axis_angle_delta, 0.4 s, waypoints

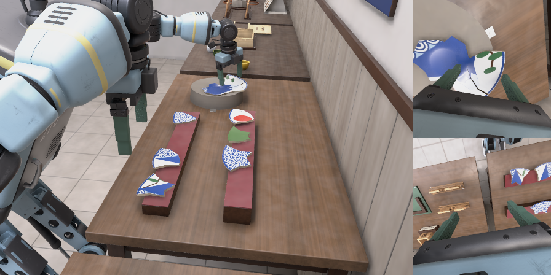R 376 -254 308, 0 0 -100, 0 100 0, 110. L 542 675 73, 11 13 -99, 71 68 17, 92. Base. Camera 543 -831 625, -6 87 -49, 100 7 2

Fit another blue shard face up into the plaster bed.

right position: 0.0 0.0 0.0
left position: -3.6 -15.3 4.0; rotation: -0.16 -0.06 0.99 25.0; gripper: 11.0
base: 0.0 0.0 0.0
